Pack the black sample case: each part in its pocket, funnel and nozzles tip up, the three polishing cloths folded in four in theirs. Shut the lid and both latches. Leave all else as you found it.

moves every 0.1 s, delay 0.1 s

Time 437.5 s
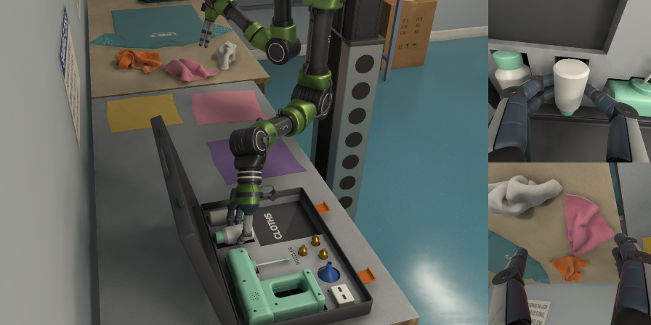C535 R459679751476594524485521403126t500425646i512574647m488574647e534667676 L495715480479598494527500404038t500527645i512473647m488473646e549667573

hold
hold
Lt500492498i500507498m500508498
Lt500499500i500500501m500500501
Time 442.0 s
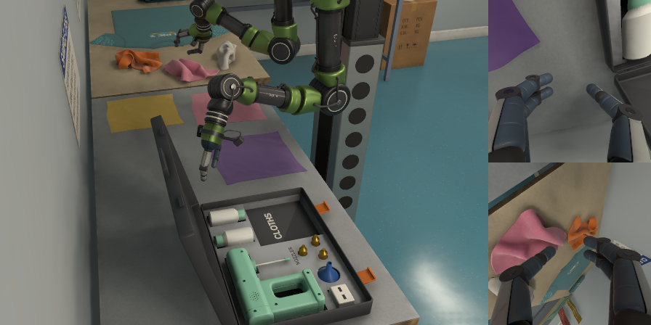C535 R435685728436566540427431497042t500470645i512529646m488529646e535667679 L472700532484599504478500402050t500534645i512467647m488467647e562666580

R488502488490521511500 L479504540501512499500
R488502488489521510500 L478504539501512499500
R488502487489521510500 L478504538500512499500
R487501487489521509500 L477504538500512499500
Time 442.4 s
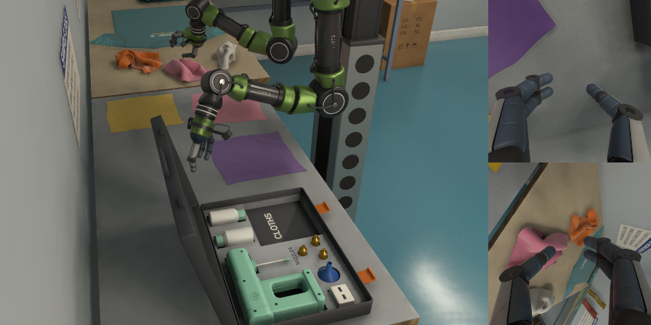C535 R431686724439563548438424521042t500470645i512529646m488529646e533667680 L464701544486599507465501406050t500534645i512467647m488467647e560666577

R487500487489522509500 L477505539500512499500
R487499487489522508500 L476505539500512499500
R487500486488522508500 L477505539500512498500
R487499486488522507500 L477504538500512499500
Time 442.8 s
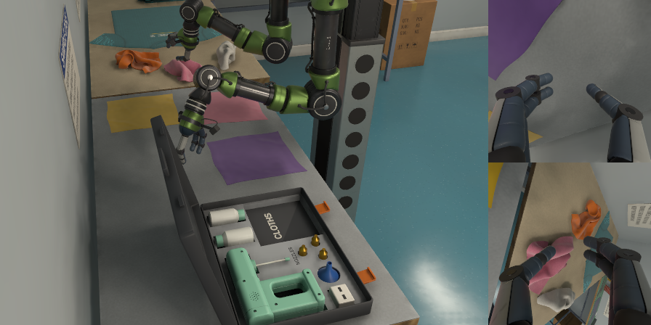C535 R427686720446564555453423543042t500470645i512529646m488529646e529667681 L457703556488599508453501412050t500534645i512467647m488467647e556667575

R487498486488522507500 L477504538500512499500
R487498486488522507500 L477504538500512499500
R487497486488522507500 L477504539500511499500
R486497485488522506500 L477503539500511499500
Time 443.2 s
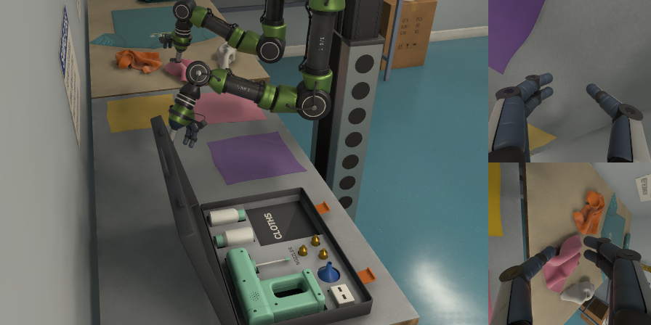C535 R423686716455568558472427563042t500470645i512529646m488529646e523667682 L449705568491599508442502418050t500534645i512467647m488467647e549667574

R486497485488522505500 L477503539500511499500
R486497485488522505500 L477503539499511499500
R486496485488522505500 L477503539499511499500
R486496486488522505500 L478502540499511499500
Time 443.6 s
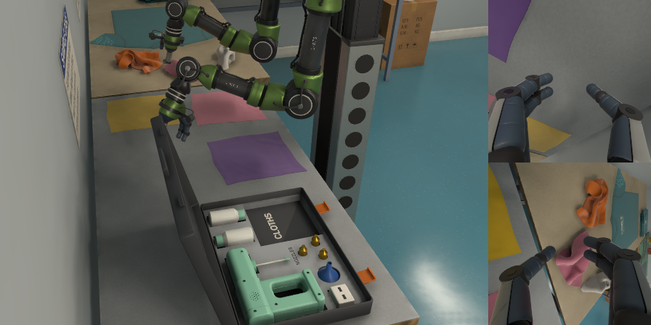C535 R418686711465573559493435576042t500470645i512529646m488529646e516667683 L441706581494599508433502426050t500534645i512467647m488467647e541667576

R486496485487522505500 L478502540499511499500
R486496485487522505500 L479502540499511499500
R486496485487522505500 L479502539499510499500
R486497485487522504500 L479502539499510499500
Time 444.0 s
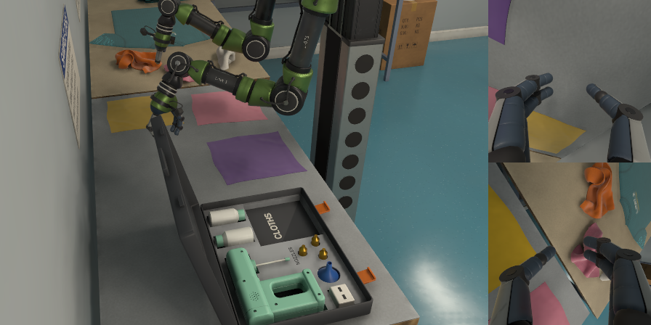C535 R414685706476579556516447583042t500470645i512529646m488529646e510666683 L434707593496600507424502435050t500534645i512467647m488467647e533665579

R486498485487522504500 L479501540499510499500
R486499485487522504500 L479500540499511500500
R486500485487522504500 L480500541498511500500
R487501485487522503500 L480500540498510500500
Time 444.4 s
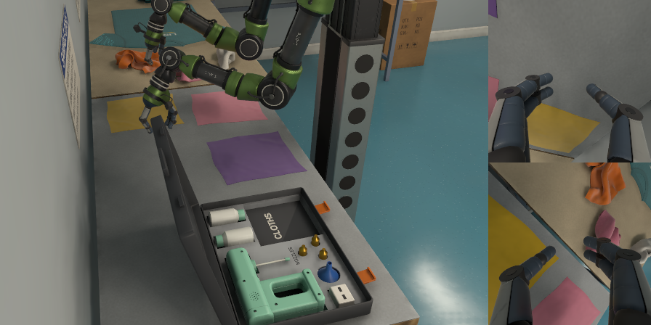C535 R409685702486586549539460583042t500470645i512529646m488529646e504665684 L426708606498600506417502444050t500534645i512467647m488467647e524663583

R487502485487522503500 L480500540498510499500
R487503485487522503500 L480499540499510499500
R487505485487522503500 L481498540499510499500
R487508485487522503500 L482498539499510500500
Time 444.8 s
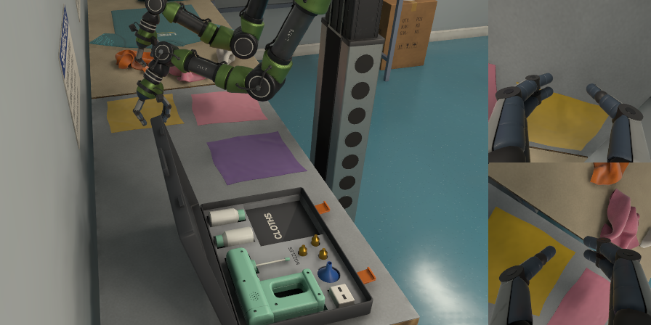C535 R405686697494592538560473575042t500470645i512529646m488529646e499663684 L419708619500600503412502453050t500534645i512467647m488467647e515659589

R488511485487522503500 L483499538499510500500
R488514485487522503500 L485500536499509500500
R489517486487522503500 L486501533499509500500
R489522486487522503500 L488504529499508500500
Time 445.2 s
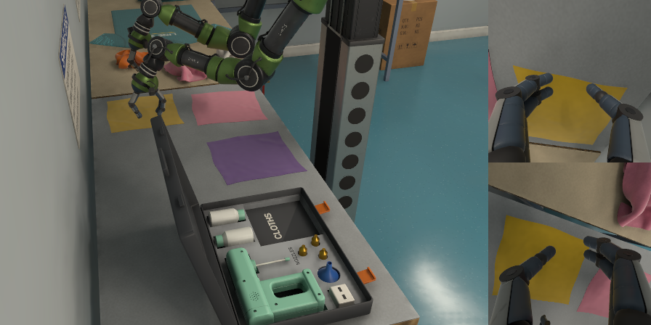C535 R401690692500597525577484562042t500470645i512529646m488529646e496663684 L414708631501600502407502463050t500534645i512467647m488467647e507654596

R490527486487522502500 L490506524499506500500
R491531487487521502500 L493508519500505500500
R493533488488519502500 L494509514500504500500
R495534490490516502500 L496511510
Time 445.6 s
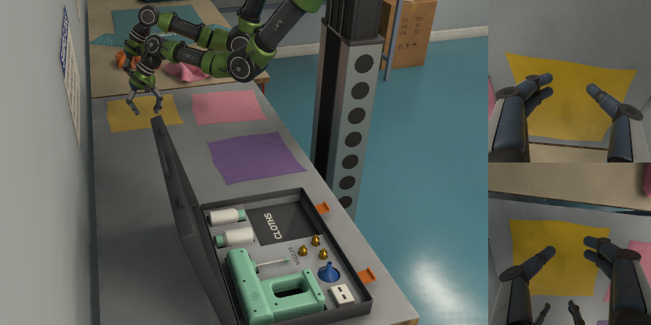C535 R397699687502599511590493543042t500470645i512529646m488529646e496662684 L410710639502600500405502469050t500534645i512467647m488467647e502650601

R496534492492513501500 L497512508500502501500
R497532494495509501500 L499512505
R498529496497506501500 L500510503
R500524497498503501500 L501508500
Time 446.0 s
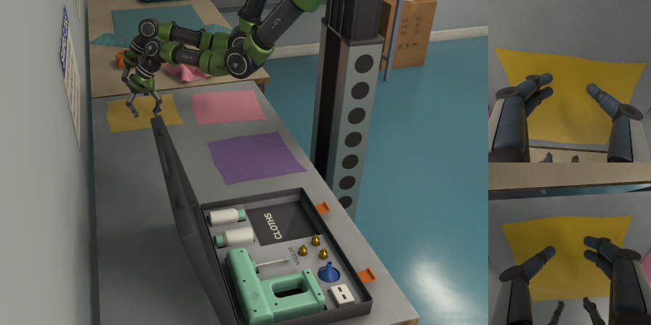C535 R395710685503600502595497530042t500470645i512529646m488529646e497663684 L409714641501600500404501471050t500534645i512467647m488467647e500647603

R501519498 L501507499
R501513499 L501505499500500500500
R501509500 L501504499
hold
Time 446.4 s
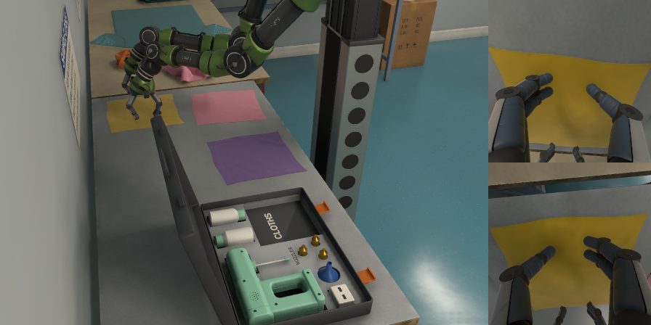C535 R395716684502600500596498528042t500470645i512529646m488529646e497663684 L408717641501600500404501472050t500534645i512467647m488467647e499647604

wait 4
R501499499
L502499499
R501499498 L502499498
hold
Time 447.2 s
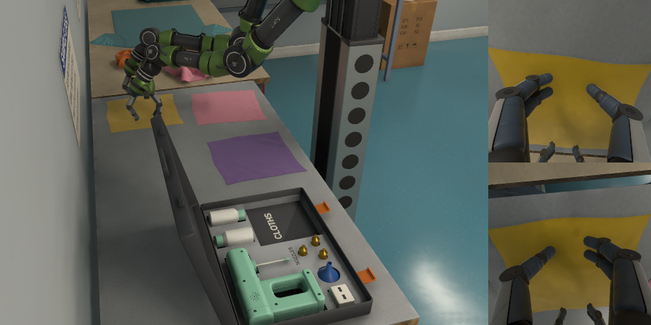C535 R395717684502600500596498529042t500470645i512529646m488529646e498663684 L408717641501600500404501472050t500534645i512467647m488467647e499647604

hold
hold
hold
R501500500 L501500499t500499500i500502499m500501500
R500501501 L500502499t500495499i500505499m500504499
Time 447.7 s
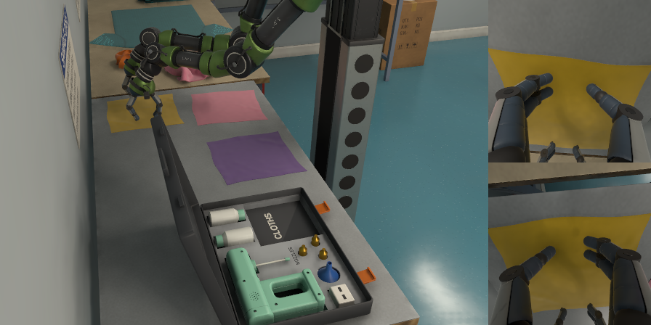C535 R395717684502600500596498529042t500470645i512529646m488529646e498663684 L409717641501600500404501472050t500534645i512467647m488467647e499647603

R500504502 L500504498t500497500i500504500m500503500
R499506503 L499506498t500496500i500503500m500503500
R500507503 L500507498t500490498i500508499m500508499
R500506502 L500507498t500497500i500503500m500502500
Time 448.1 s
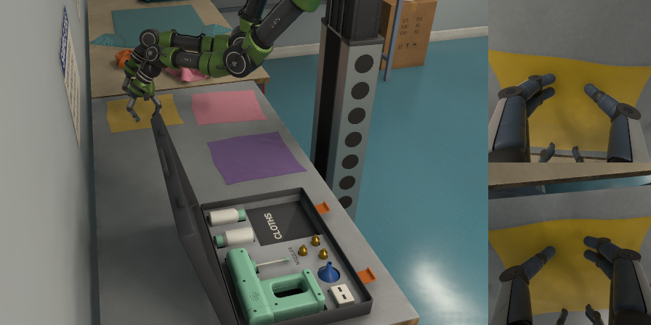C535 R395719685502600500596498529042t500470645i512529646m488529646e497663684 L408719641501600500404501472042t500530645i512471647m488471646e499647604

R500505501 L500505498t500502500i500499500m500499500
R500504500 L501505499t500505502m500497501
R501504500 L501503499t500503501
L501502499
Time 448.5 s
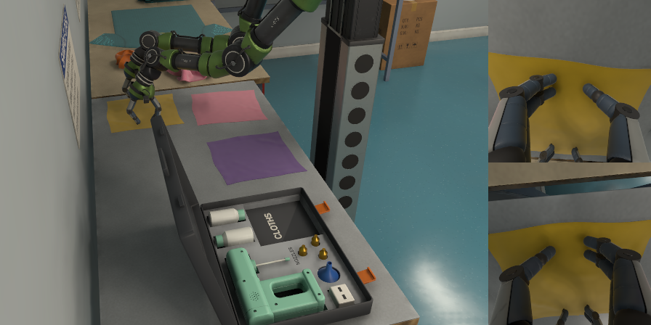C535 R394721685502600500596498529042t500470645i512529646m488529646e497663684 L408721640501600500404501472041t500530645i512472646m488472646e498646604

hold
Lt500501500
L501501499500500499500m500499500
hold
hold
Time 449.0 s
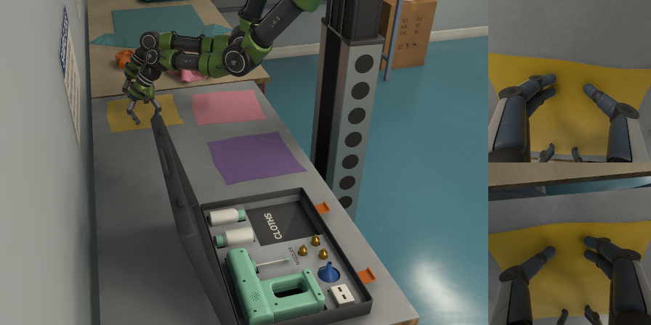C535 R394721685501600500596499529042t500470645i512529646m488529646e497663684 L408721640501600500404501472041t500529645i512472646m488471647e498646604

hold
Rt500504500i500496500m500496500 Lt500497500i500504500m500504500
Ri500495500m500495500 Lt500496500m500505500
Rt500504500 Li500504500
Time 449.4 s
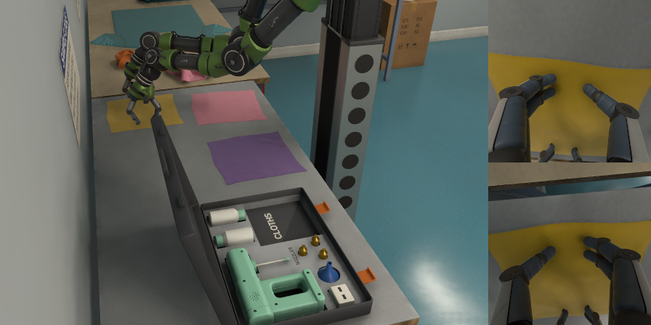C535 R394721685501600500596499529040t500471645i512527646m488527646e497663684 L408721640502600500404502472039t500529645i512473646m488472647e497646604

Rt500505500i500495500m500495500 Lt500496500i500504500m500505500
Ri500495500m500495500 Lt500496500i500504500m500505500
Rt500505500 Lt500496500i500504500m500506500
Rt500505500i500495500m500495500 Lt500495500i500504500
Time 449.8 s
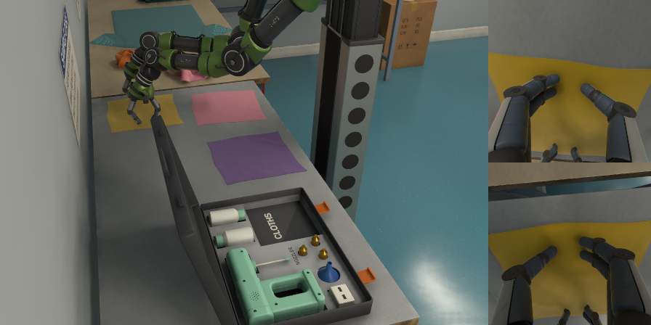C535 R394721685501600500596499529031t500473646i512521646m488521646e497663684 L408721641502600500404502472032t500525645i512478646m488473647e497646604

R502502499t500505500i500495500m500496500 Lt500495500i500504500m500501499
Rt500501500m500495500 Lt500495500i500504500
Ri500495500m500495500 Lt500495500i500504500
Ri500495500m500495500 Lt500495500i500504500
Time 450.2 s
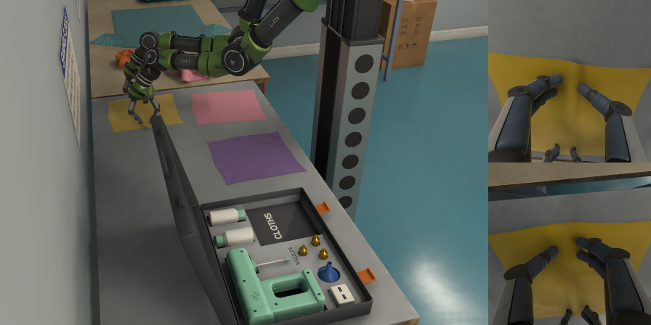C535 R394721685501600500596499528025t500475646i512517646m488516646e497663684 L408721640502600500404502472024t500520645i512482646m488475646e497645604

Ri500495500m500495500 Lt500495500i500504500
Ri500495500m500495500 Lt500495500i500504500
Ri500495500m500495500 Lt500494499i500504500
Ri500495500m500495500 Li500504500
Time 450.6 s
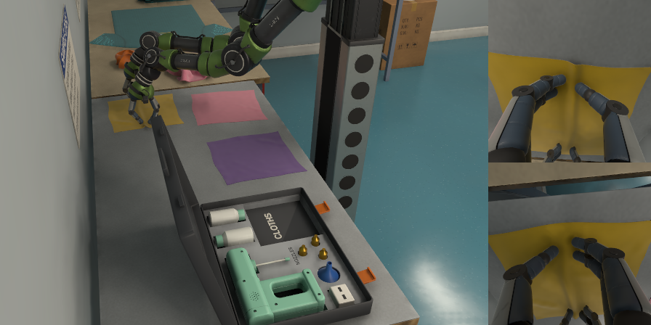C535 R394721685501600500596499528019t500475646i512511647m488511647e497663684 L408721640501600500404501472019t500516646i512487646m488475646e497645604

Ri500495500m500495500 Lt500494499i500504500
Ri500495500m500495500 Lt500495500i500505500
Ri500495500m500495500 Li500505500
Ri500495500m500495500 Lt500495500i500505500
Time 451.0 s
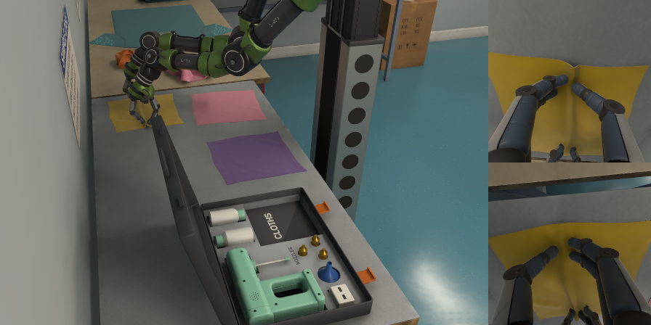C535 R394721685501600500596499528014t500474646i512505647m488505647e497663684 L408721641502600500404502472012t500511646i512490647m488475646e497645604

Rt500503499i500499499m500499499 L502502499t500494500i500506500
Rt500507498i500496498m500497498 Li500506500
Rt500510497i500494497m500495497 Lt500499499i500507499
Rt500509498i500495498 Lt500495498i500505498m500503500
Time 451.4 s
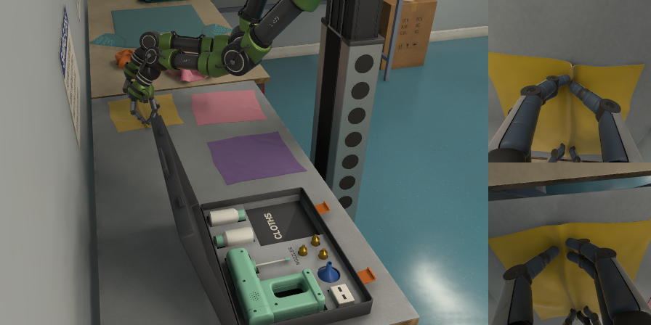C535 R394721685501600500596499528008t500477645i512502646m488501645e497663684 L408721641502600500404502472007t500508646i512493648m488475646e497645604

Lt500492496i500507496m500505499
Lt500491496i500508496m500506499
Rt500503500m500498500
Ri500498500
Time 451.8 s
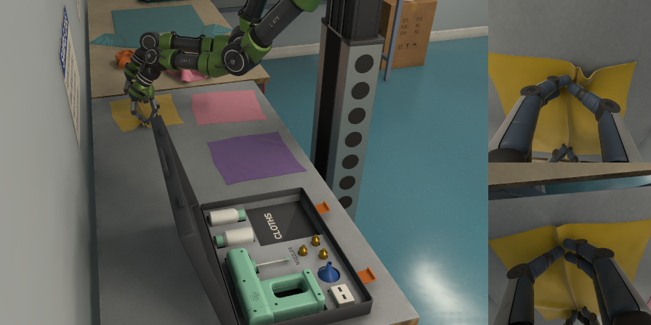C535 R395721685502600500596498529000t500483643i512499645m488499644e497663684 L408721641502600500404502472001t500505644i512494647m488479645e497645604

hold
Rt500503499i500497499m500497499
hold
Rt500504499
R501500500m500497499 Lm500501500
Rt500510497i500493497m500492497 Lt500488494i500513494m500506498
R501499500t500516493i500488494m500487494 L502501499t500481490i500518491m500511496
R501498500t500516493m500487493 L502499499
R501496500t500516493i500488494 L501497499t500482490i500519491
